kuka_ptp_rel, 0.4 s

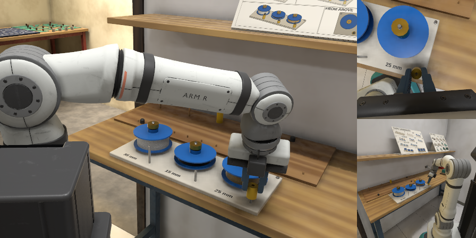R joints 81 -12 114 16 70 -66, 173 -343 50, 28 -10 -95, -34 -94 0, 21. Torso joints 121. Base. Camera -397 -123 438, 92 -9 -38, -9 -100 3

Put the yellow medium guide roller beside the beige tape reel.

PTP_REL {A1 -0.36, A2 0.13, A3 1.71, A4 -0.32, A5 -1.93, A6 -0.10}
GRIP(34.9)
